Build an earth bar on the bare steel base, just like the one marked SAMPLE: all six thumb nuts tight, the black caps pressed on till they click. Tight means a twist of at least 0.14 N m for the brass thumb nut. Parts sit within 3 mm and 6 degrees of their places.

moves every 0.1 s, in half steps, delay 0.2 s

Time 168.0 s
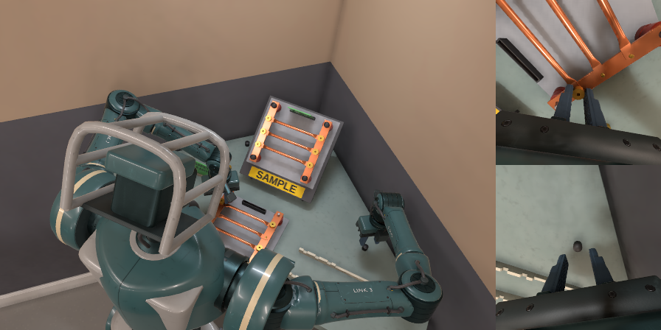C551 R600784400500600500599500514036e591706328 L484783434500600500405500468019e419696452

hold
L500500500500500500514
L500500500500500500513
hold
hold
L501492503500496500500
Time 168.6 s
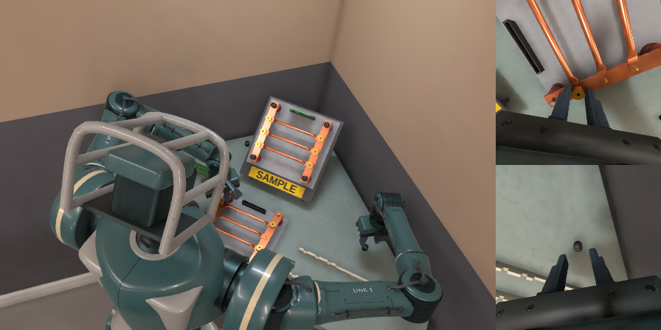C551 R600784400500600500599500514036e591706328 L484783434500600500409500459028e418696452

Re500502500 L502476507500488500500e496482501
L502468526500474500507e489476501
L505474556500452500500e487484500
L507486576498432499500
L508498578498422499500
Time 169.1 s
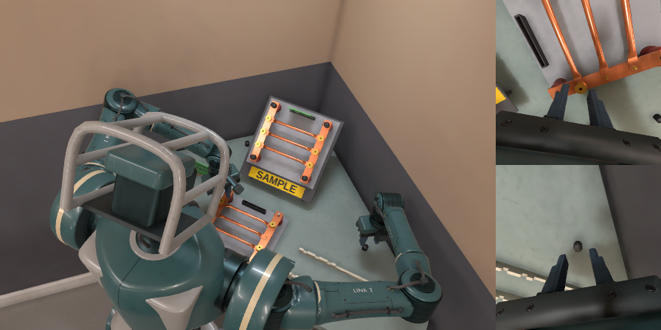C551 R600784400500600500599500514036e591706328 L485778437500600500413500450034e418693452

L509504575500420500500
L507512570500418500500e513506500
R500500500 L507512570500418500500e513508500
L506514571502418501500e515512501
L505518573502422501500e520520498
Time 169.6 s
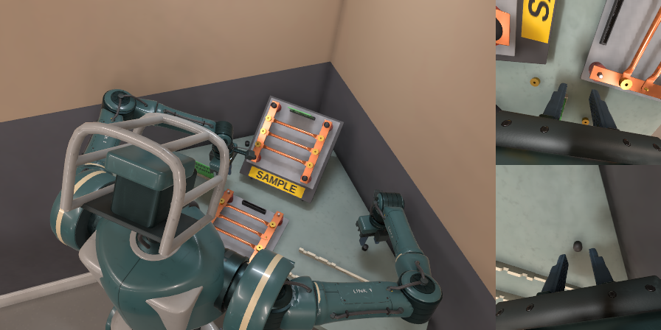C551 R600784400500600500599500514036e591706328 L487778456500600499467499406038e417695452

L507522576501428498500e526520498
L507524568501440498500e528522497
L505524548500458500500
L502518526502478501500
L501508509502492501500
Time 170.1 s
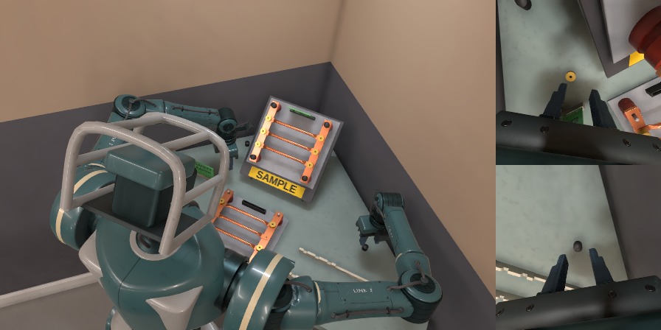C551 R599784400500600500599500514036e591706328 L489783476500600500534499406038e423700452

hold
hold
L500520500501500498500
L500538500
L500542500
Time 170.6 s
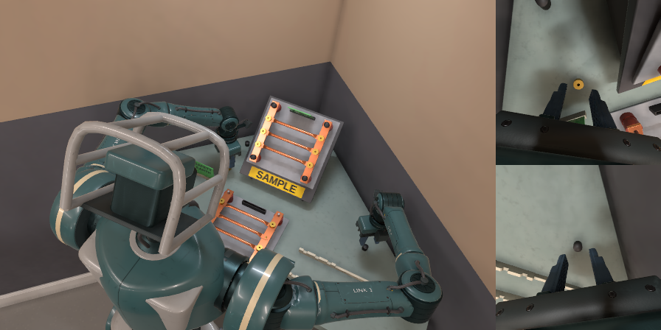C551 R599784400500600500599500514036e591706328 L489785479500600500544500410038e426702451

L500534500
L501520498
hold
hold
L500500500500500500462
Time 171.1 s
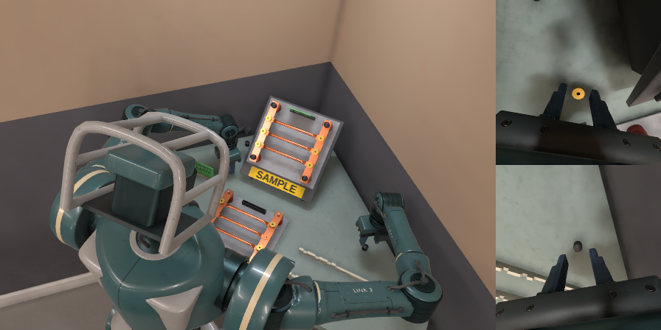C551 R599784400500600500599500514036e591706328 L489794479500600500544500410038e427707451

hold
hold
hold
hold
hold
L500496500
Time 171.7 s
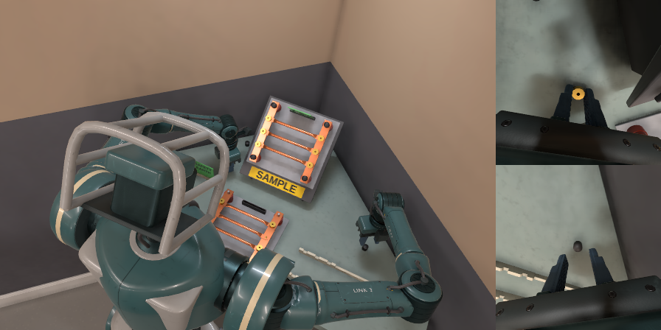C551 R599784400500600500599500514036e591706328 L489794479501600500544500410019e427707451

L500478500500498500500
L499456497500496500500
L502430486500492500500
L505416472500488500500e481442506
L509418448500484500500
L510434423497482501500
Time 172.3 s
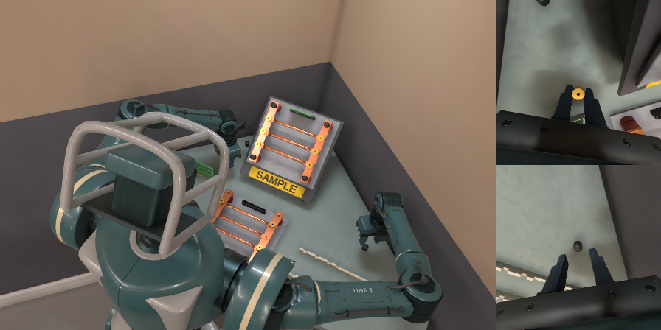C551 R599784400500600500599500514036e591706328 L489785478501600501547500412019e424702452

L513460408497480501500
L516482400498478499500
L522494396498476499500e520480496
L528498395500476500500
L532500395500476500500
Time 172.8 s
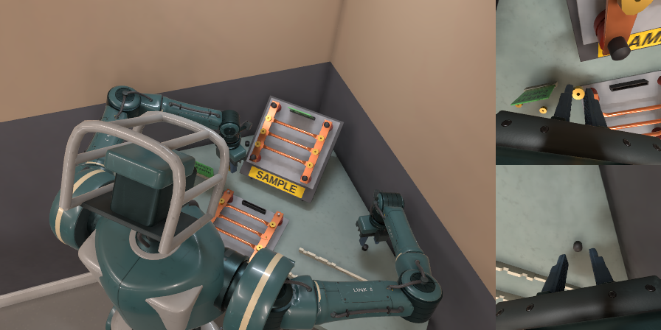C551 R599784400500600500599500514036e591706328 L492771457500600500561500421019e421691452

L539500399498476499500
L544500403498476499500
L552500405498476499500e572498479
L558500407498478499500
L560502412500482500500
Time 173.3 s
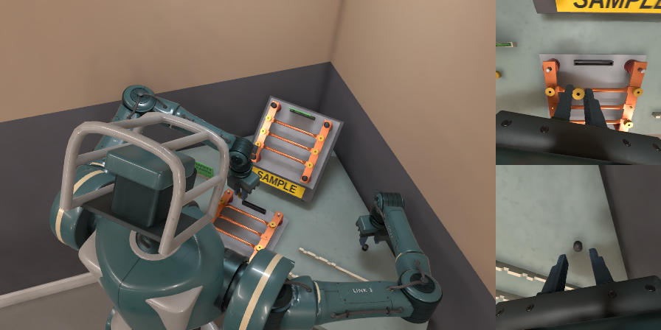C551 R599784400500600500599500514036e591706328 L501770430500600501577500437019e434689450

L559506416500484500500
L554508425501486498500
L540514443499490497500
L524516466498494499500e535508478
L511512487e519502487
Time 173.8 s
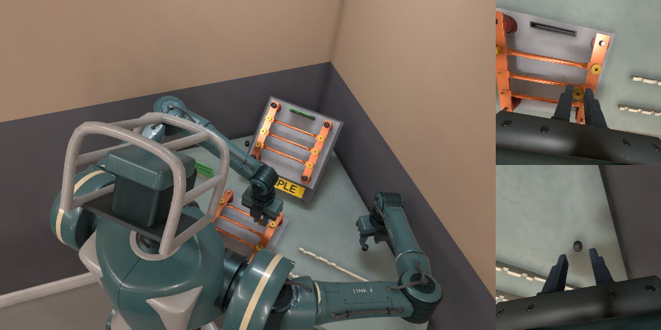C551 R600784400500600500599500514036e591706328 L517771407500600501587501451019e455691441

L503504497e506498496
Le500500500
hold
L500502500
L499516502
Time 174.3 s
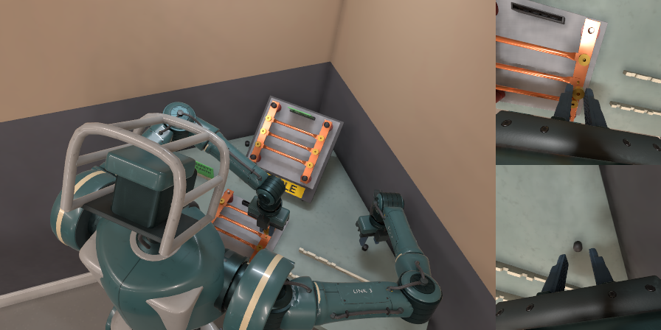C551 R599784400500600500599500514036e591707328 L520774403500600500588500453019e459692438

L499528502
L500530500
L500524500
L500520500
L500516500501508498500
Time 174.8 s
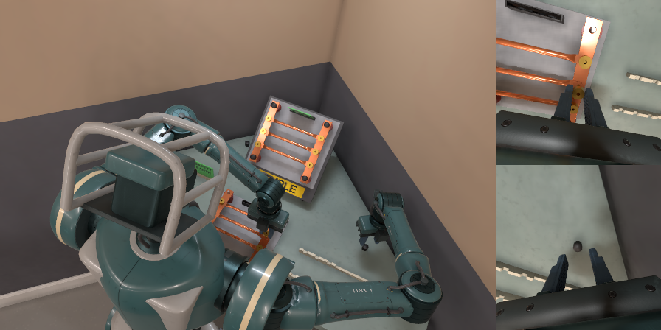C551 R600784400500600500599500514036e591706328 L520778403500600500588500453019e460695437

L502510501501546498500
L500504500502586501500
L500504500502606501500e500500500
L500504500502610501500
L500504500501612503500
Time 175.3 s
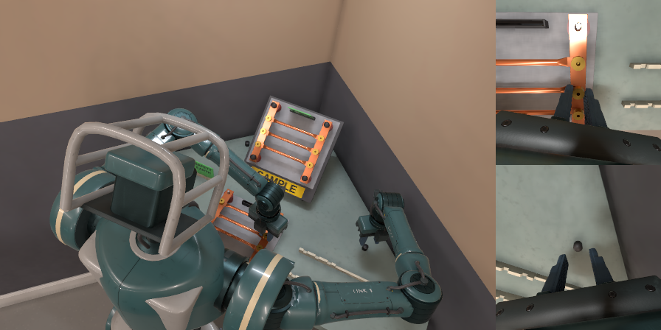C551 R599784400500600500599500514036e591706328 L520781403501600500569500427019e460697437

L499504502501612503500e503498499
L499504502500612500500
L499504502502610501500
L499504502502612501500e503498499
L499504502502612501500
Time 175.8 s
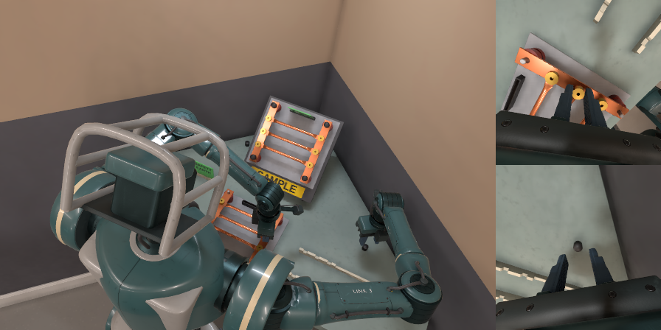C551 R599784400500600500599500514036e591707328 L520782403501600499474500403019e460697437

L499504502502610501500
L499504502502610501500
L499504502502612501500e500500500
L499504502502610501500
L501504503502612501500e503496499
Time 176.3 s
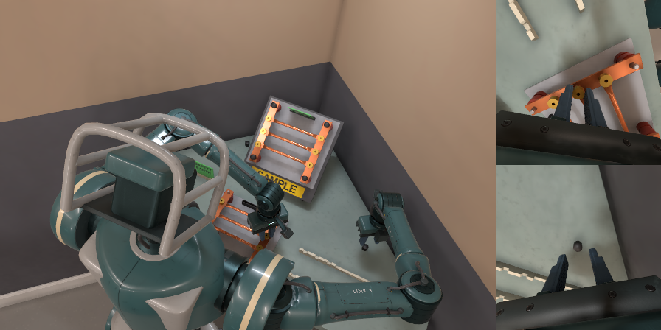C551 R599784400500600500599500514036e591707328 L520782402500600499404500472019e460698437

L501504503500612500500
L501504503500612500500
L501504503502612501500e503498499
L501504503502610501500
L501504503502610501500
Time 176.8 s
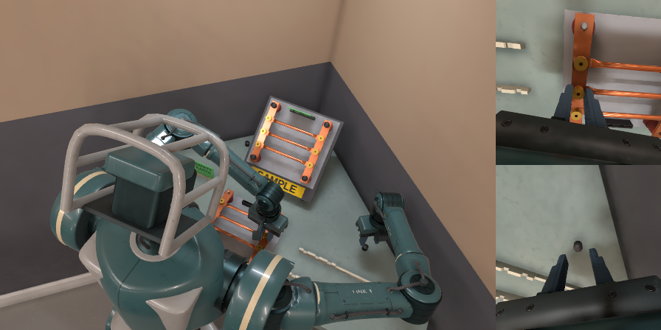C551 R599784400500600500599500514036e591707328 L520782402500600499426500567019e460698437

L501504503500610500500e497502501
L501504503500604500500
L501504503500566500500
L502504501500524500500
hold
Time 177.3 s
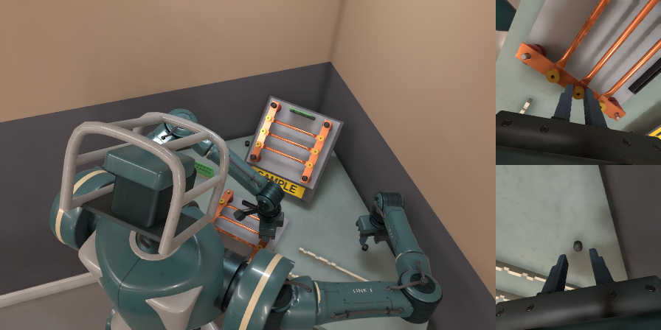C551 R599784400500600500599500514036e591706328 L520782403499600500517500599019e460697437

hold
L500500500
hold
hold
hold
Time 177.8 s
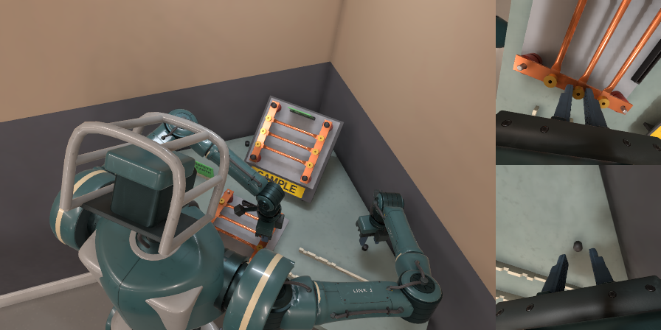C551 R599784400500600500599500514036e591706328 L520782403499600500527500596019e460698437

L500500500500500500515
L500500500500500500509
hold
hold
L500500500500482500500
L500502500500438500500
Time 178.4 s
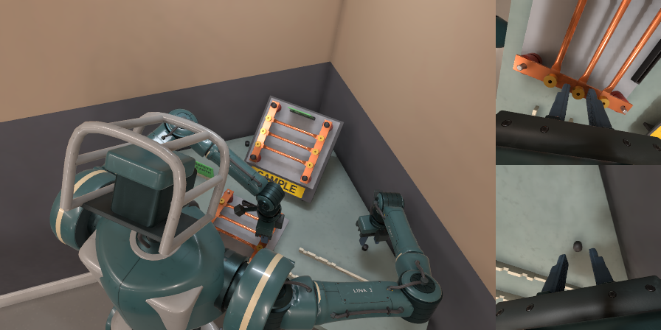C551 R600784400500600500599500514036e591706328 L520782403499600500527500596028e460698437

L500502500500398500500e500500500
L500502500500382500500
L502500501500382500500
L500500500500380500500e500498500
L500498500501380498500
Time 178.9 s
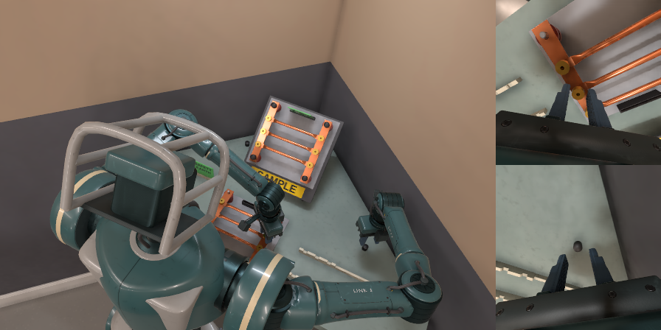C551 R599784400500600500599500514036e591706328 L520782403499600500455500589028e460698437

L500498500501380498500
L500500500498380499500e503500499
L500500500498382499500
L500498500500382500500
L500500500500382500500e500500500
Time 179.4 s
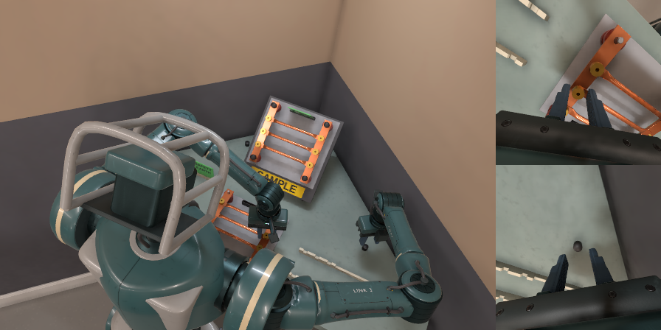C551 R599784400500600500599500514036e591706328 L520782403500600500400500499028e459698438

L500500500498380499500
L500498500498380499500e503498499
L500498500500380500500
L500500500500382500500
L500502500498382499500e500498500
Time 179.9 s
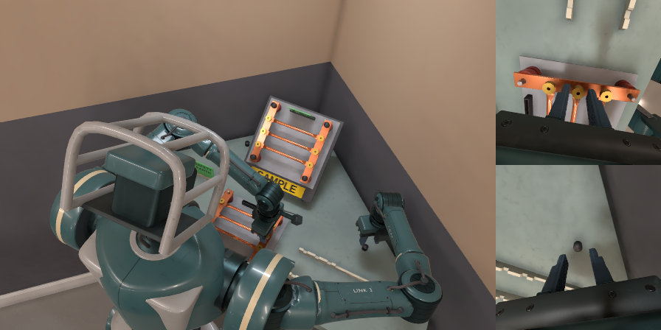C551 R599784400500600500599500514036e591706328 L520781403500600500457500410028e459698438

L499500502498380499500
L500500500500380500500
L500500500500380500500e500502500
L500500500498382499500
L500500500498382499500
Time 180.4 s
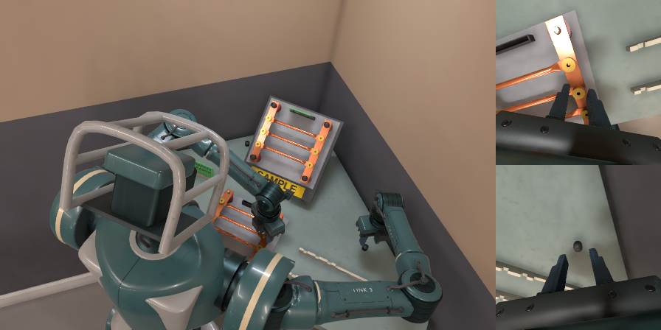C551 R599784400500600500599500514036e591706328 L520782403500600500561500421028e459698438

L498500499500380500500e500498500
L500500500500380500500
L501500498501380498500
L500500500501380498500e500500500
L500500500498400499472
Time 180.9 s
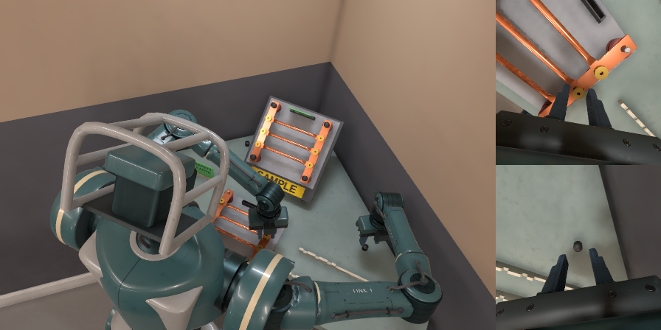C551 R600784400500600500599500514036e591706328 L520781403500600500598500519028e459699437

L500500500498444499500
hold
hold
hold
hold
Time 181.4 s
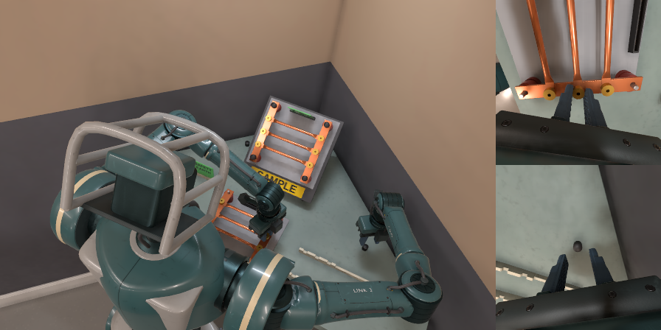C551 R600784400500600500599500514036e591706328 L520782403500600500572500570018e459699438

L500500500500520500500
L500500500502564501500e500494500
L500500500502602501500
L500500500502618501500e500496500
L500500500500620500500
L500500500499620502500e500496500
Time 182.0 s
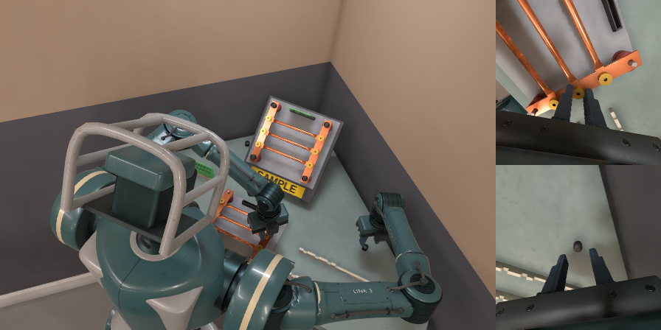C551 R600784400500600500599500514036e591707328 L520782403500600501597500524018e459699438

L500500500501618503500
L500500500502620501500
L500500500502620501500e497496501
L500500500500620500500
L500500500502622501500e500496500
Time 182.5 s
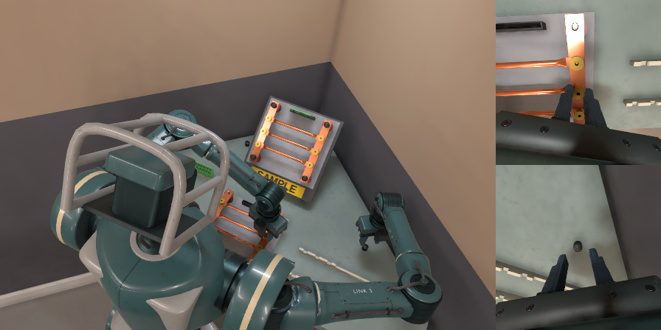C551 R600784400500600500599500514036e591707328 L520782403501600500564500423018e459699438

L500500500502620501500
L500500500502620501500e500496500
L500500500502620501500
L500500500502620501500e500496500
L500500500502620501500
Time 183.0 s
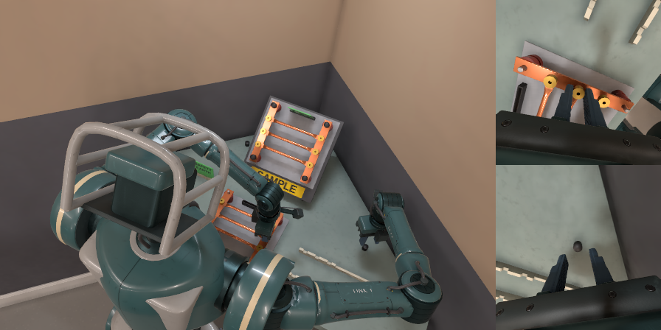C551 R599784400500600500599500514036e591706328 L520782403501600500459500409018e459698438

L500500500502620501500e500498500
L500500500500620500500
L500500500500620500500e500498500
L500500500502620501500
L500500500502620501500
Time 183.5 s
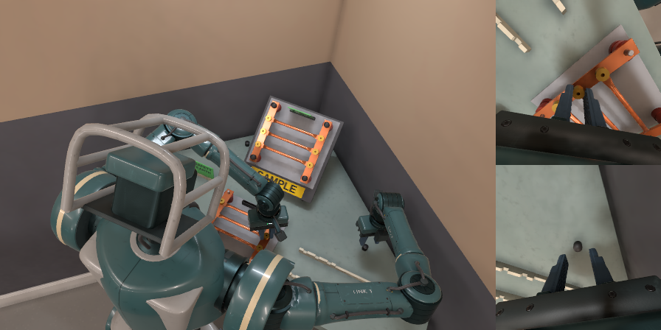C551 R600784400500600500599500514036e591707328 L520782403500600499400500496018e459698438

L500500500502620501500e500498500
L500502500500622500500
L500502500500620500500e500496500
L500502500502620501500
L500502500502620501500
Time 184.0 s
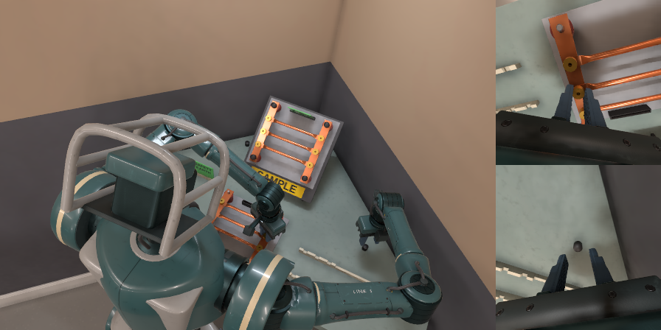C551 R599784400500600500599500514036e591707328 L520782403500600500453500588018e460698437

L500502500500602500500e500498500
L500500500500556500500
L500500500500518500500
hold
hold
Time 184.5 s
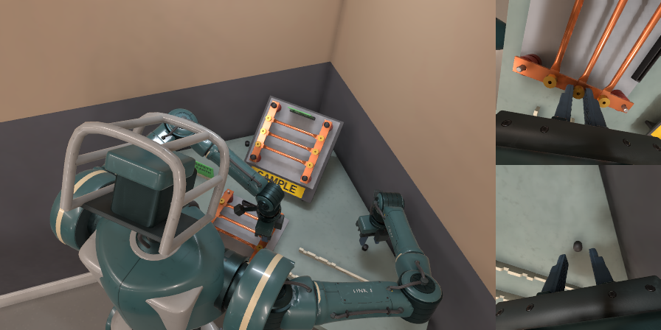C551 R599784400500600500599500514036e591706328 L520782403500600500531500595018e460697437

L500500500500500500514
L500500500500500500510
hold
hold
L500500500500482500500
L500500500500436500500
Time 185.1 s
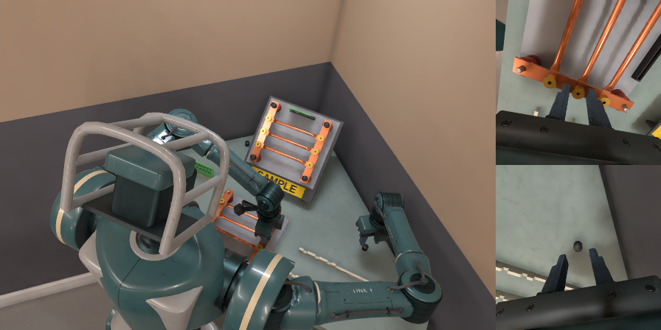C551 R599784400500600500599500514036e591706328 L520782403500600500531500595028e460697437

L500500500500398500500
L500500500500384500500e497500501
L500500500498382499500
L500500500498380499500e503496499
L500502500500380500500
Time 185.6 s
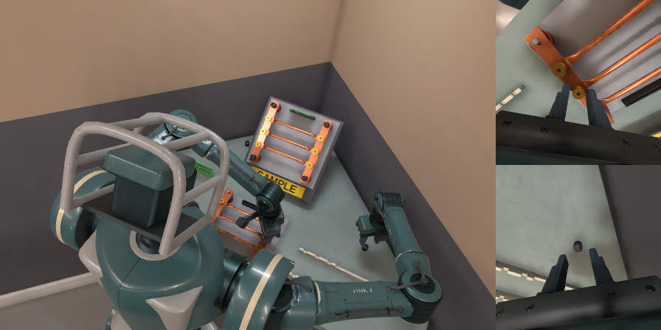C551 R600784400500600500599500514036e591706328 L520782403500600500468500595028e460698437

L500500500500380500500
L500500500498380499500e503500499
L499500502500380500500
L500500500500380500500
L501500498498380499500e503502499
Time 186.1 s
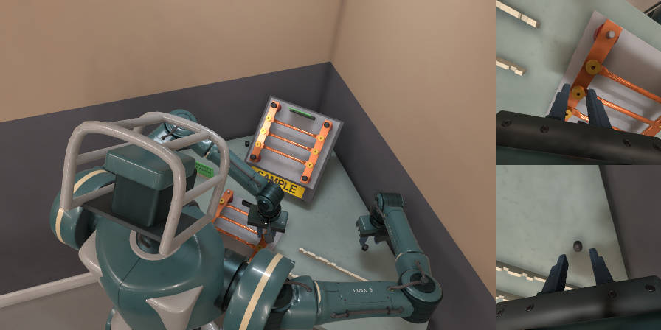C551 R599784400500600500599500514036e591706328 L520782403500600499401500514028e459698437

L500500500498380499500
L500500500500382500500
L500500500500380500500e500500500
L500500500500380500500
L500500500500380500500e500498500
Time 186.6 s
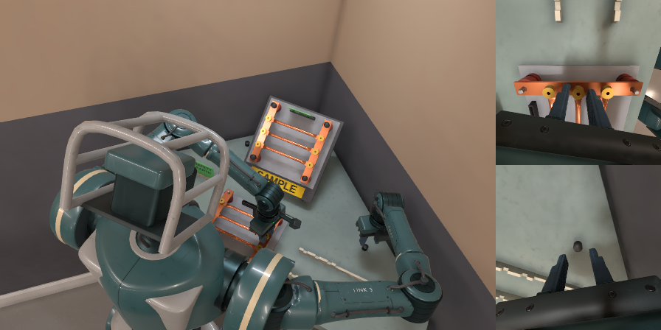C551 R599784400500600500599500514036e591706328 L520782403500600500443500418028e459699438

L500500500498380499500
L500500500498380499500e500496500
L500500500498382499500
L499500502500382500500
L500500500500380500500
